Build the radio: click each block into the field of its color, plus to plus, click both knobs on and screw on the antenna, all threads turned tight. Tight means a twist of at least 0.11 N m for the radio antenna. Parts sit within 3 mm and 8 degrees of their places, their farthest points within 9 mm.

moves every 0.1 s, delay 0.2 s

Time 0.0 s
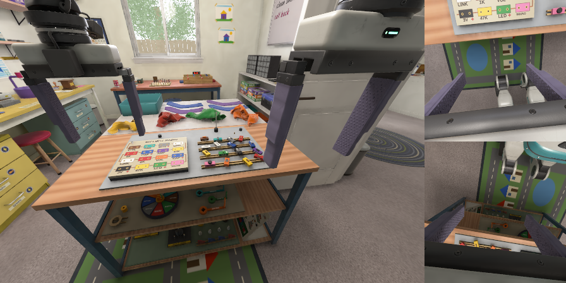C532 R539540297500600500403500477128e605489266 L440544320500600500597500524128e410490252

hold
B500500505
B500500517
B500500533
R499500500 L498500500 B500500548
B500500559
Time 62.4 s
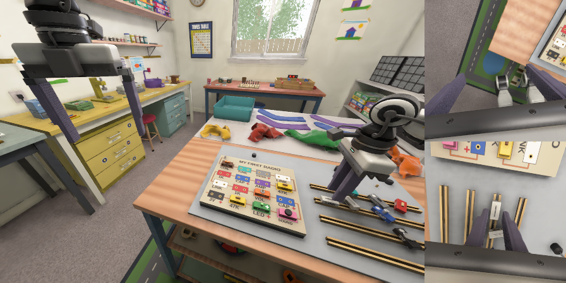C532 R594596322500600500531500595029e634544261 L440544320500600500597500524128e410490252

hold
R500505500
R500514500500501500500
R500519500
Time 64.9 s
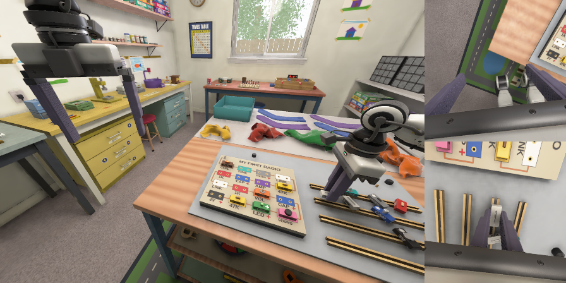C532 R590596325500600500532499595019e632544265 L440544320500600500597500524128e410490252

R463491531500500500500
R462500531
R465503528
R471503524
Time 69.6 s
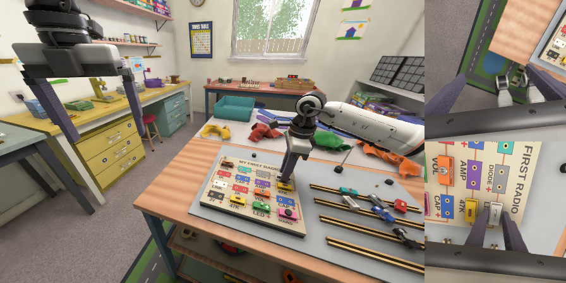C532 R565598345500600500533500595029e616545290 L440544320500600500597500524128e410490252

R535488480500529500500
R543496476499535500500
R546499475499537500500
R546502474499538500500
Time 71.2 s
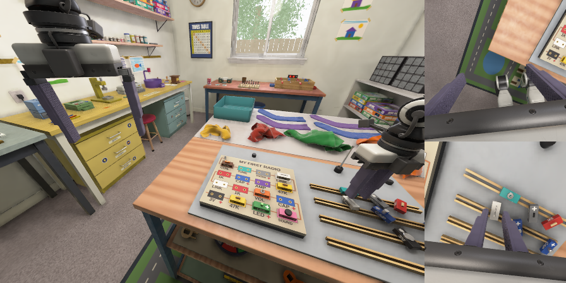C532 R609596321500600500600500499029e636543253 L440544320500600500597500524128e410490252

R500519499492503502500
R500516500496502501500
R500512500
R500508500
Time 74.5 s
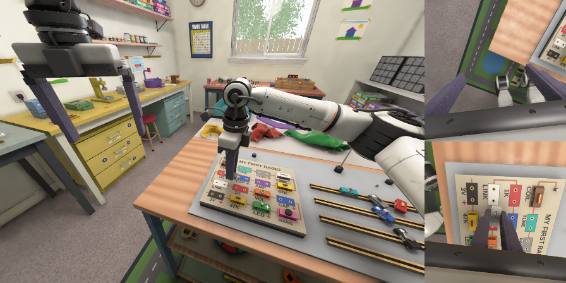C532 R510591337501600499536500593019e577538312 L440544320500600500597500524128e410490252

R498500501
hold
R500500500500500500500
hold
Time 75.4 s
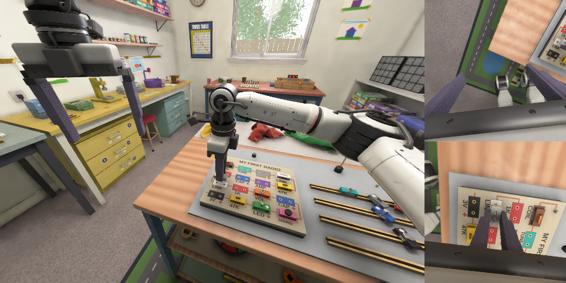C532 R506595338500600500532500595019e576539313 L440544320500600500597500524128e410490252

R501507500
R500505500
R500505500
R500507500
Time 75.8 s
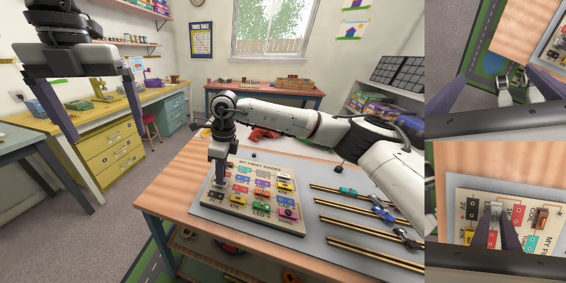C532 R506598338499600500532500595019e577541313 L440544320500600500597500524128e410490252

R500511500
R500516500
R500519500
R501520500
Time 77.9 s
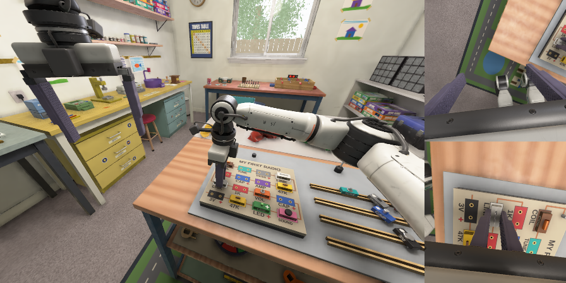C533 R506601338499600501532500595019e577543312 L440544320500600500597500524128e410490252

hold
hold
hold
R501497500
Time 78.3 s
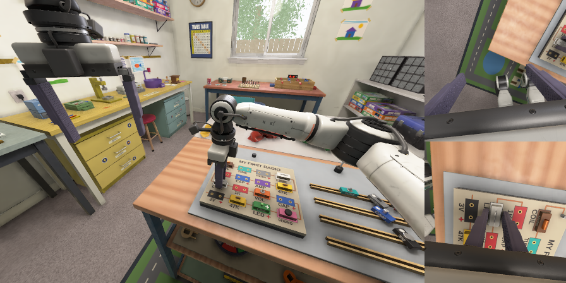C532 R506600338500600501532500595029e576542313 L440544320500600500597500524128e410490252

R501492500
R507486500
R517482499
R531484497
R545492497
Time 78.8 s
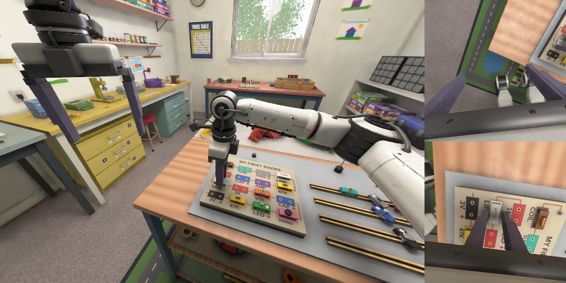C532 R508596338500600501532499595029e579540312 L440544320500600500597500524128e410490252

R554499496499500500500
R559501496
R560500496
R560500496
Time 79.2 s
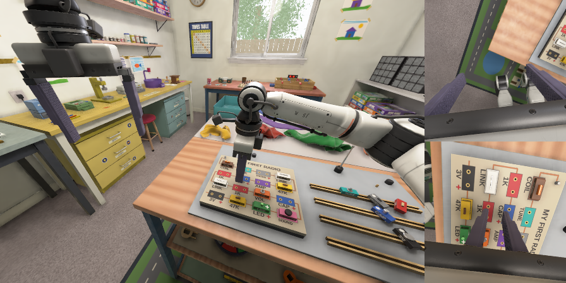C532 R529593336499600500532500595029e599541304 L440544320500600500597500524128e410490252

R559500496e538500468
R559500496e536500465
R560500496e532501464
R560500496
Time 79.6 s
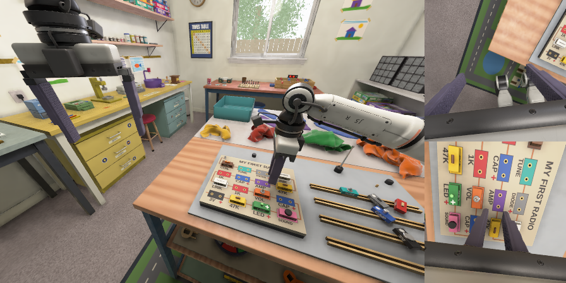C532 R556593335499600500532500595029e617542289 L440544320500600500597500524128e410490252

R560500496
R560501496
R560501497
R559503497
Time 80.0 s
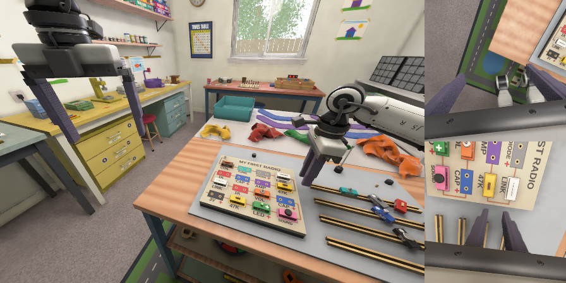C532 R582593333499600500532500595029e628543273 L440544320500600500597500524128e410490252

R556505496
R550506497
R537506498
R521504499
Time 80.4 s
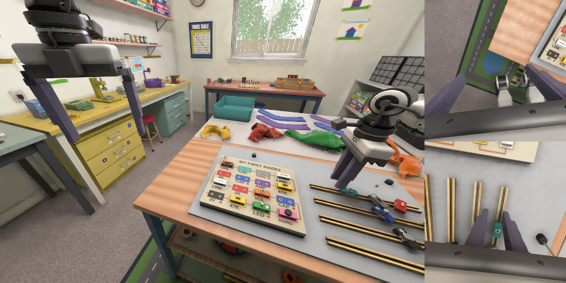C532 R608594332499600500532500595029e633543262 L440544320500600500597500524128e410490252

R509502500
hold
R500500500
hold
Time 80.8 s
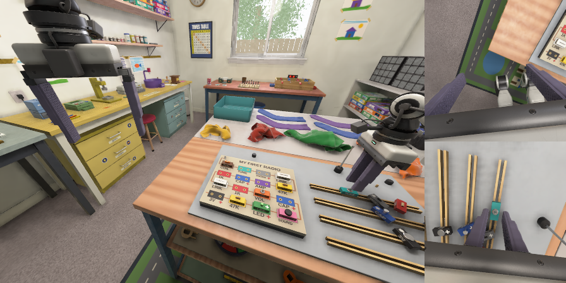C532 R616596332500600500532500595029e634544260 L440544320500600500597500524128e410490252

hold
R500509500
R500518499
R500519499
R500514500
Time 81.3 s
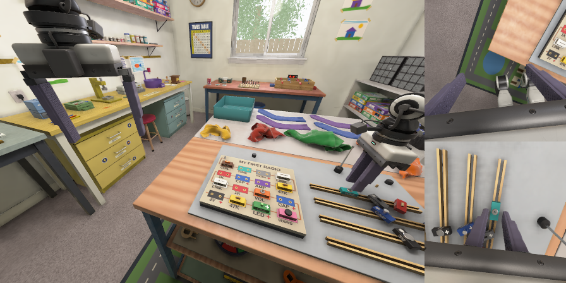C532 R616599332500600500532500595029e634544260 L440544320500600500597500524128e410490252

R500510500
R500506500500500500471
hold
hold
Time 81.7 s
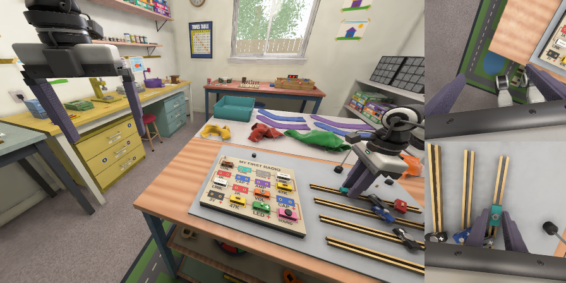C532 R616604331500600500532500595029e634544259 L440544320500600500597500524128e410490252

hold
hold
hold
hold
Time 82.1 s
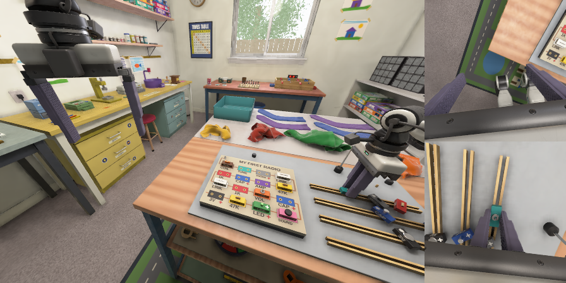C532 R616605331500600500532500595019e634544259 L440544320500600500597500524128e410490252

R500496500
R498489501
R488477504
R476468507
R461470511
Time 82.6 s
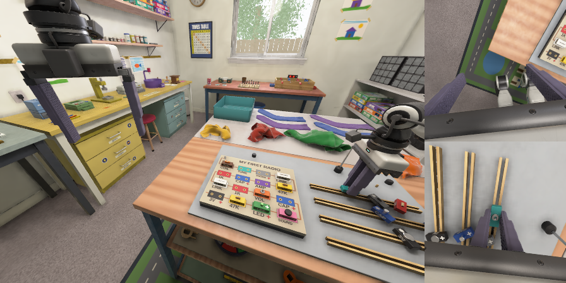C532 R614599332500600500532500595019e634544261 L440544320500600500597500524128e410490252

R448477516e485495534
R441488518e481494537
R439496518
R440499519
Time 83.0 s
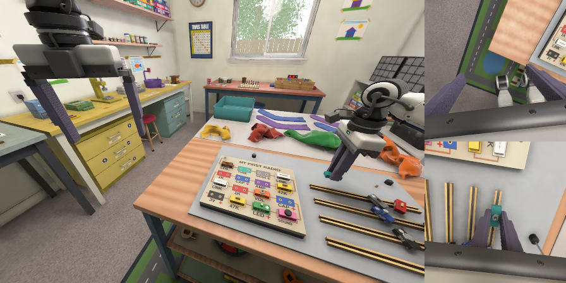C532 R593590338500600500532500595019e627542275 L440544320500600500597500524128e410490252

R439500519
R439501519
R439501519
R439502519
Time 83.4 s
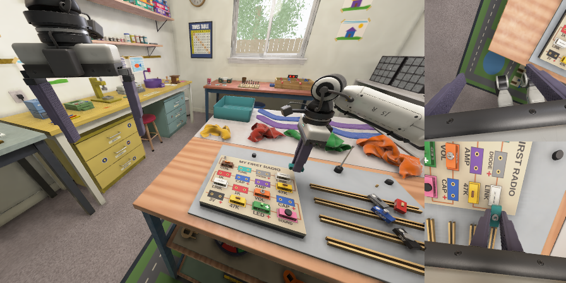C532 R566589346500600499532500595019e614541293 L440544320500600500597500524128e410490252

R440504518e457495530
R446506516
R456505514
R471504509
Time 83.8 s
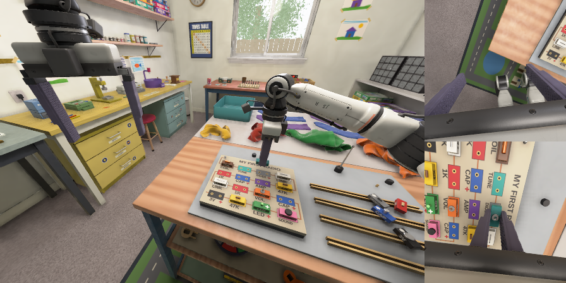C533 R540590354501600499532501595019e595539306 L440543320500600500597500524128e410490252

R485503505
hold
hold
R500500500
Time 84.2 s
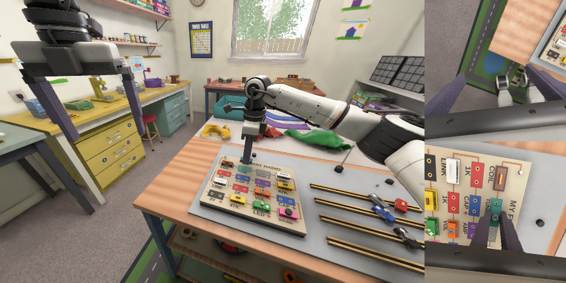C532 R531591356500600500532500595019e587539309 L440543320500600500597500524128e410489252

hold
R500501500
R500505500
R500510499
R500512500
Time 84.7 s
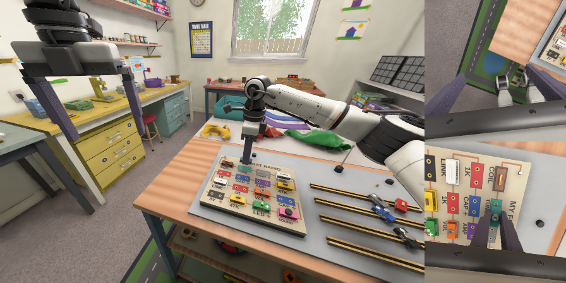C532 R531592356500600500532500595019e587539309 L440543320500600500597500524128e410490252

R501512500
R501508500
R500505500
R500504500
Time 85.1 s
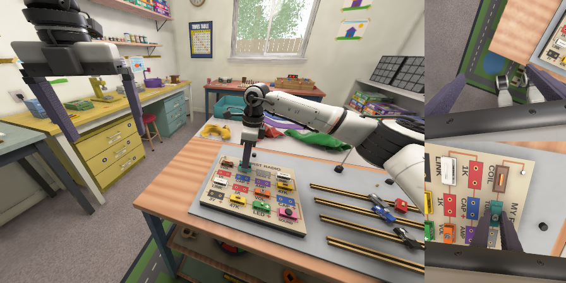C532 R531597356500600500532500595019e588542309 L440543320500600500597500524128e410490252

R500505500
R500509500
R500513500
R500517500
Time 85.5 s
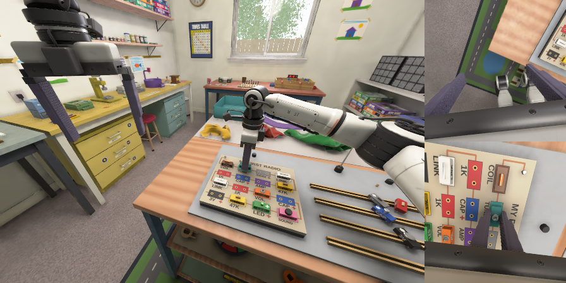C532 R531599357500600500532500595019e588542309 L440543320500600500597500524128e410490253

R500520500
R501520500
R501517500
hold
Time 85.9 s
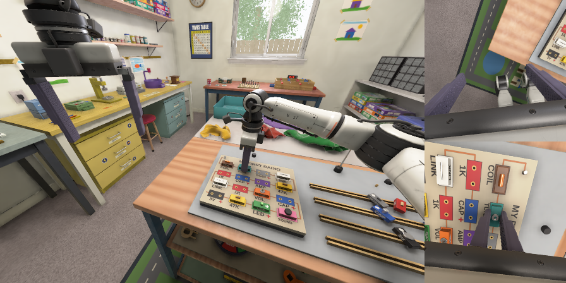C532 R531601357500600501532499595019e588543310 L440543320500600500597500524128e410490253

hold
R501512500
R501508500
R501507500
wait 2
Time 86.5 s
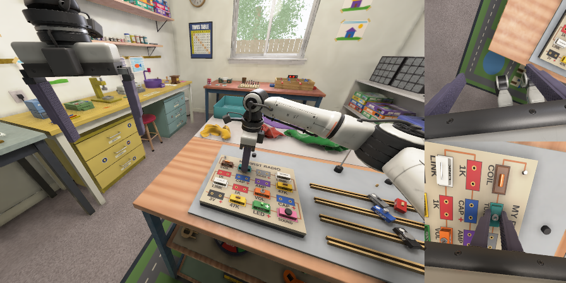C532 R531600357500600500532500595019e588543309 L440543320500600500597500524128e410490253

R501504500
R501502500
R501500500
R501499500
hold
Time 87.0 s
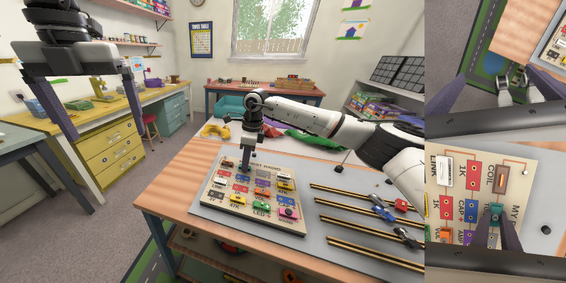C533 R531600356500600500532500595019e588543309 L440543320500600500597500524128e410490252

hold
R501499500500500500510
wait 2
R500499500
R499497500
R499492500
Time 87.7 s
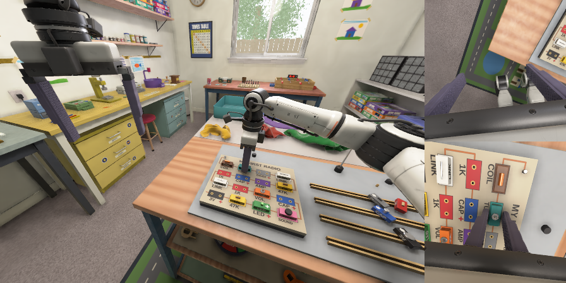C532 R531600356500600500532500595029e589543309 L440543320500600500597500524128e410490252

R502486499500499500500
R506481498500498500500
R516484494500496500500
R530492489500492500500
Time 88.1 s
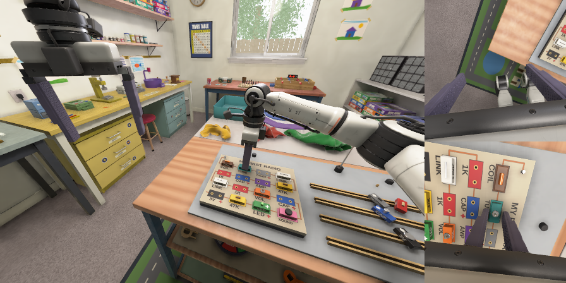C532 R532594356500600500530500595029e589541309 L440543320500600500597500524128e410490252

R544498485500488500500
R553500482500486500500
R558500480499485500500
R559501480499484500500
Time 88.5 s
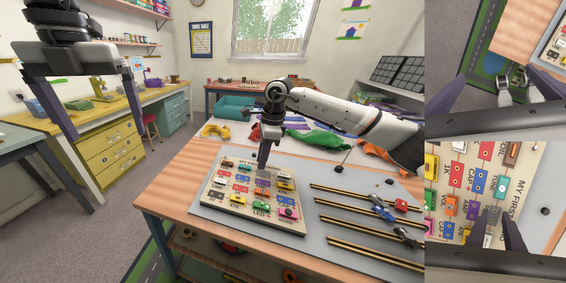C532 R550592350499600501514499599029e605541300 L440543320500600500597500524128e410490252

R559501480499484499500
R558500480500484499500e533499461
R558500480500484500500
R559500480499485500500
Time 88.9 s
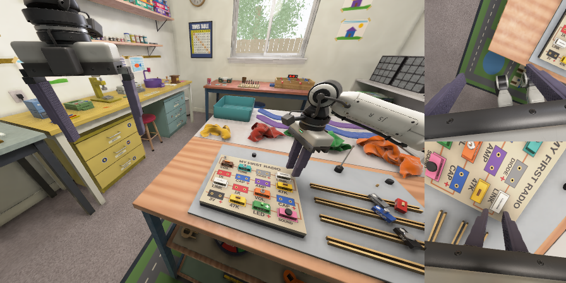C533 R576593341500600501490499599029e622542283 L440544320500600500597500524128e410490252

R559501480499485499500
R558500480500484499500
R558500480500484500500
R559500480500484500500
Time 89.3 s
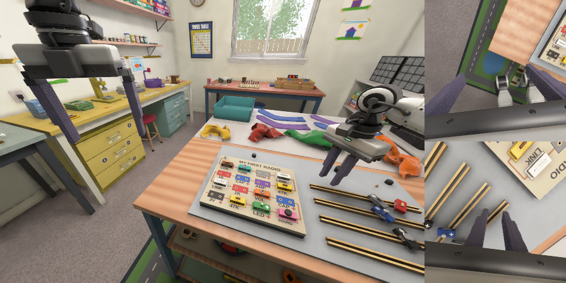C533 R603593333499600501467499594029e632543265 L440544320500600500597500524128e410490252

R559502480500484499500
R558503480500484499500
R554505482499485499500e505502479
R548506484499486499500e503503484
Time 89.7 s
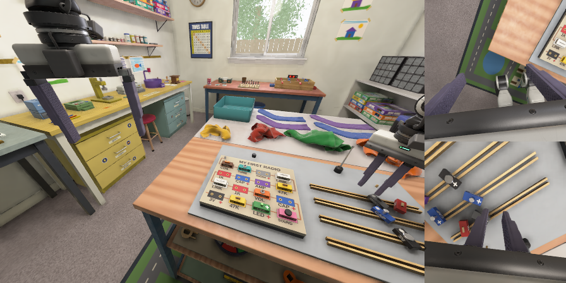C532 R629594324499600501445499584029e636543251 L440544320500600500597500524128e410490252

R536506488500490499500e502502489
R521504493500494499500
R509501497
hold
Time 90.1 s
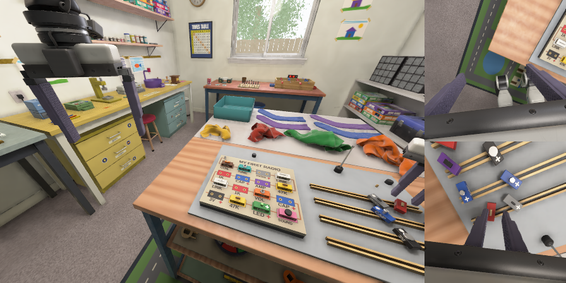C532 R645596319499600500433500574029e637544246 L440544320500600500597500524128e410490252

R500500500
R500500500500500500500
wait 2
R500504500503500499500
R501508500506500498500
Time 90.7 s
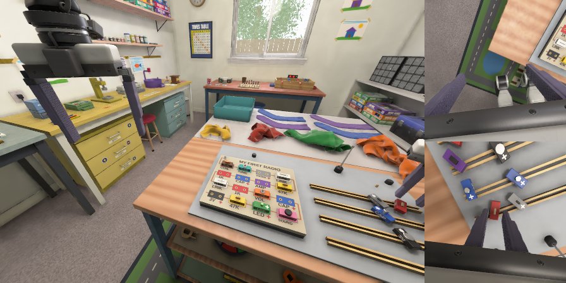C532 R646596318500600500432500574029e637544246 L440544320500600500597500524128e410490252

R501511500507499497500
R500512500507499498500
R500513500505500499500
R500513500
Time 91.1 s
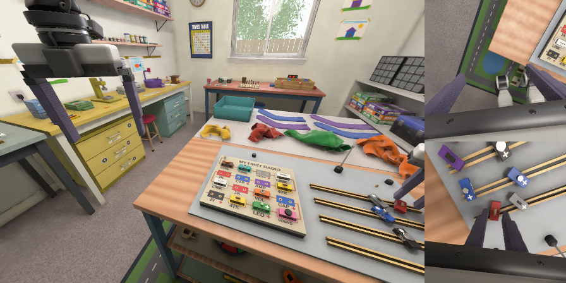C532 R646599319503600508432496573029e637544238 L440544320500600500597500524128e410490252

R500510500
R500506500500500500471
hold
hold
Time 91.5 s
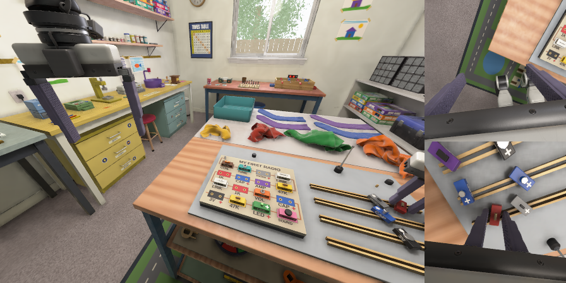C533 R646604318504599511432494573029e637544236 L440544320500600500597500524128e410490252

hold
hold
hold
hold
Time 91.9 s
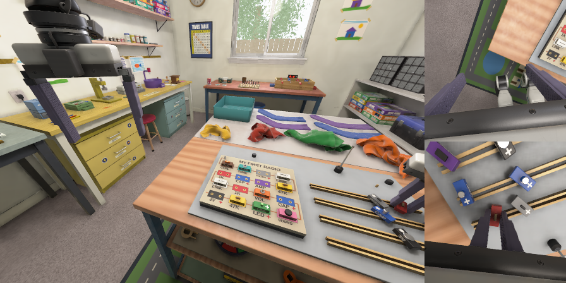C532 R646605318504599511432494573019e637544236 L440544320500600500597500524128e410490252

R500496500
R499490500
R495477500500501500500
R489466501499502500500
R475466503499506500500
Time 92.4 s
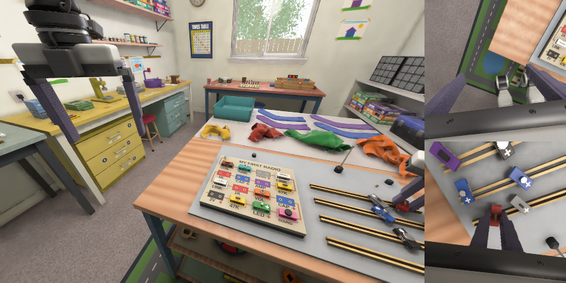C532 R645599318504599512432494573019e637544237 L440544320500600500597500524128e410490252

R460472505498510501500e500501518
R448483507498513501500e499502522
R441493508498515501500e498500525
R437499507498516501500e496499529
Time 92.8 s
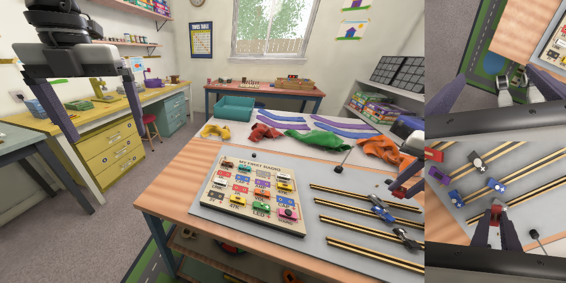C532 R629587320505599509443495582019e637544244 L440544320500600500597500524128e410490252

R436500507498516502500
R437500507499516502500
R437500507499516502500
R437501508499516502500
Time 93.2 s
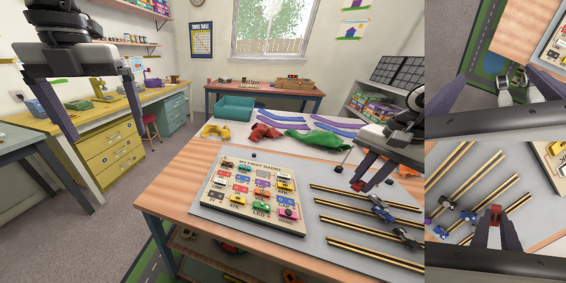C532 R601587323506600506465497593019e634543259 L440544320500600500597500524128e410490252

R437501508499516503500e480496543
R437500507499517503500e476494544
R437499507499517502500e471494545
R436500508499516502500
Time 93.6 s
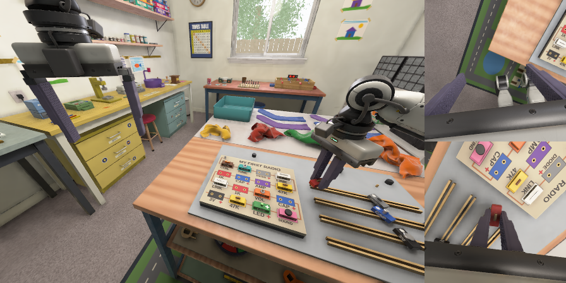C532 R573587326504600503489498599019e625542279 L440544320500600500597500524128e410490252

R437501509500516502500
R437504508500516502500
R438507508500516502500
R444510507500514502500
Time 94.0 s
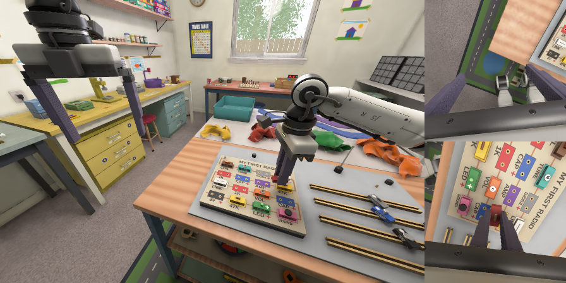C532 R545588329503600501513499599019e608540298 L440544320500600500597500524128e410490252

R453510506500512502500
R470507504501508502500
R485504502501504502500
R495502501
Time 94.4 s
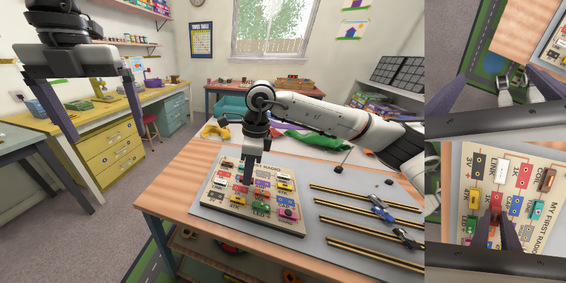C533 R524592332501600500530500595019e593541307 L440544320500600500597500524128e410490252

hold
hold
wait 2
R501505500e502498499
R501510500
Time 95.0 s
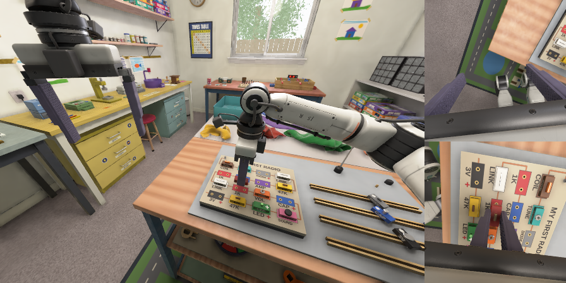C532 R523592332500600500531500595019e592542307 L440544320500600500597500524128e410490252

R501512500
R500512500
R500508500
R500505500
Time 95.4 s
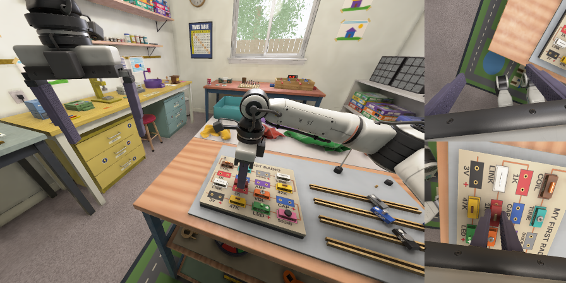C532 R523597332500600500531500595019e593543307 L440545320500600500597500524128e409490252

R500504500
R500505500
R500509500
R500513500
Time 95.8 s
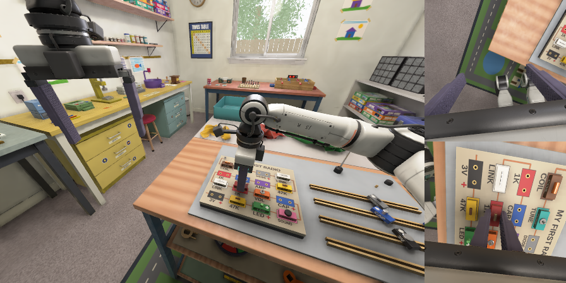C532 R523599332500600500531500595019e593544307 L440545320500600500597500524128e409490252

R500516500
R500520500
R500520500
hold
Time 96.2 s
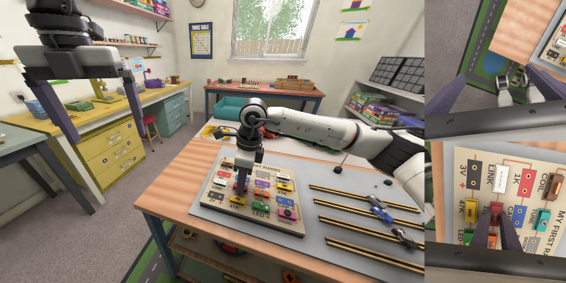C532 R523601333499600501532499595019e593545307 L440545320500600500597500524128e409490253

R501517500
R500516500499500500500
R500512500
R500508500
R500507500
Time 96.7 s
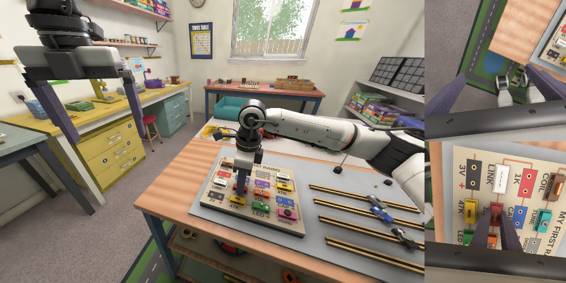C532 R523602332500600501532499595019e593545307 L440545320500600500597500524128e409490253

hold
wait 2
R500504500
R500502500
R500500500
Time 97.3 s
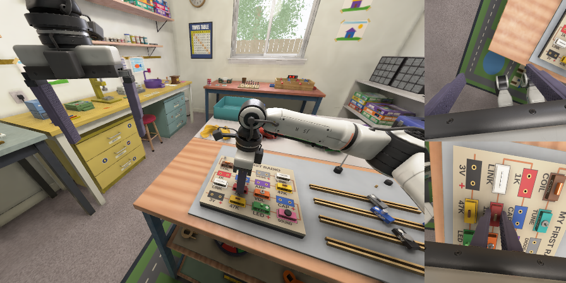C532 R523602332500600501532499595019e593545307 L440544320500600500597500524128e409490253

R500499500
hold
hold
R500499500499500500510
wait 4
